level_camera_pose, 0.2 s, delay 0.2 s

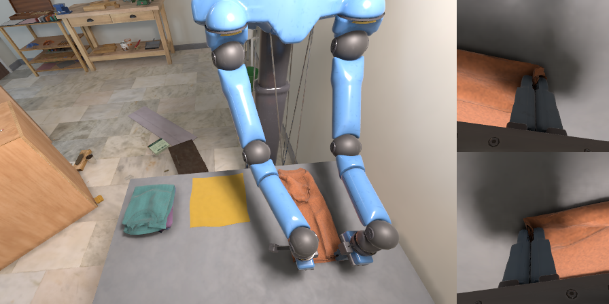R 207 826 229, 17 98 7, -5 -6 100, 6. L 344 825 237, -17 98 5, 6 6 -100, 5. Base. Camera 1643, -5 73 68, 100 6 0
R552706307517598507495494600006 L586706309483598505506506400005 B500500500

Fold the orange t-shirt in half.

R551708308516598508495493600001 L586707310483598506506507400007
